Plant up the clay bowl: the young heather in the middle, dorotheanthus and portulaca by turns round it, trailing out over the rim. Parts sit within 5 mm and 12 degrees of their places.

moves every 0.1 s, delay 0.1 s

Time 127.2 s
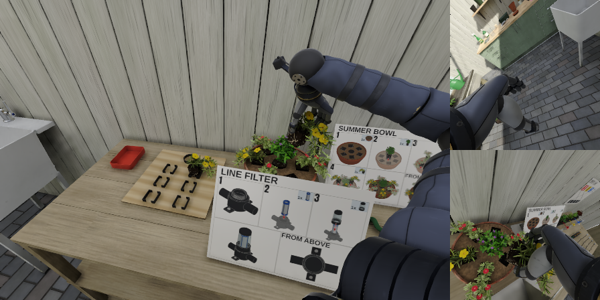C537 R559577377490599510588505547057t514509624i521583625m504580625r488579622l472580609e605542314 L321571206501600503599499489085t515503624i521403625m504403625r487403622l472403606e389556142 E468537

R511551501501508501500
R508550500501507500500
R506547500501507500500t502519498r500497500l499499500
R503541499501505501500
R501532500500503501500
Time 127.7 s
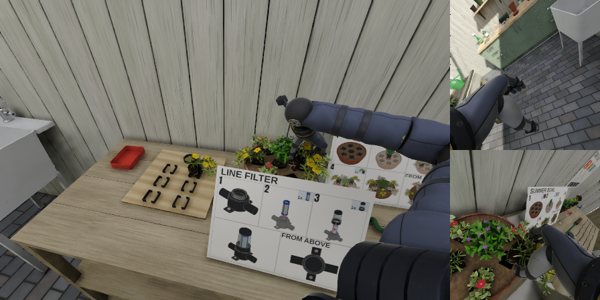C537 R564602377490599512594505535057t515509624i521583625m504580625r488579622l472579609e608551312 L321571206501600503599499489085t515503624i521403625m504403625r487403622l472403606e389556142 E468537

R501518499500502500500
hold
hold
hold
hold
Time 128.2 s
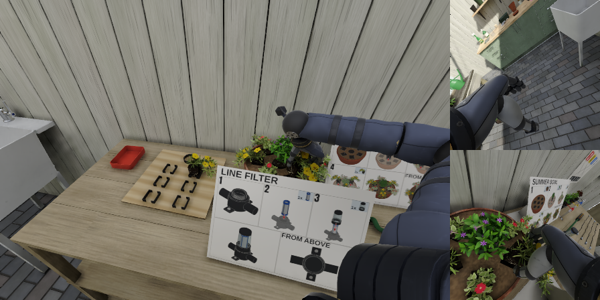C537 R565611377490599513595505532057t515509624i521583625m504580625r488579622l471579609e607551312 L321571206501600503599499489085t515503624i521403625m504403625r487403622l472403606e389556142 E468537

R500509501500499500500
R501518501
R501520500
R500518501499500500500e498504503 Le501500500
R499518502497500500500e495503507
